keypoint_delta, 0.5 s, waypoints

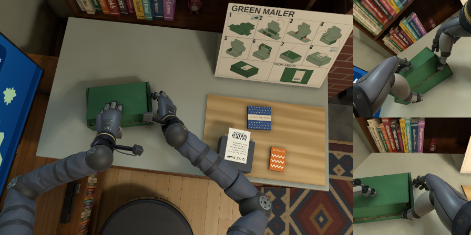R -101 972 271, -61 78 11, 28 8 96, 82, tips 15 -1 124, 22 96 125, 4 96 125, -13 96 121, -28 97 106. L -198 937 217, 0 98 21, 1 21 -98, 81, tips 15 2 124, 21 -94 125, 4 -95 125, -12 -96 122, -27 -95 107. Base. Camera 1214, 0 97 24, 100 0 0

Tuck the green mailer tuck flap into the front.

R523485494502501502497501494t500499500i499499500m500500500r500500500l500501500 L501502501500497502497502493t500500500i500501500m500501500r500500500l500498499 B500500500
